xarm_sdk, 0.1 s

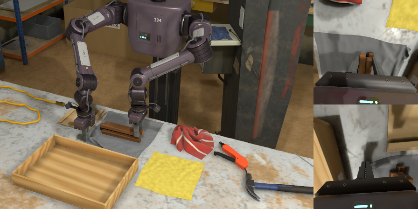R 584 -135 26, 0 0 -100, -100 0 0, 2. L 474 83 47, -1 1 -100, 100 2 -1, 39. Base. Camera 1833 669 1114, -80 -29 -53, -37 93 3
right.set_servo_cartesian([584.4, -134.7, 26.4, -179.9, 0.0, -90.1])
right.set_gripper_position(13)
left.set_servo_cartesian([473.6, 82.7, 47.5, -179.5, -0.6, 91.3])
left.set_gripper_position(301)
base.move(0.0, 0.0, 0.0)

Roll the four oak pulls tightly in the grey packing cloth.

right.set_servo_cartesian([584.4, -134.8, 26.6, -179.9, 0.0, -90.1])
right.set_gripper_position(22)
left.set_servo_cartesian([480.1, 81.9, 43.7, -179.6, -0.5, 91.5])
left.set_gripper_position(242)
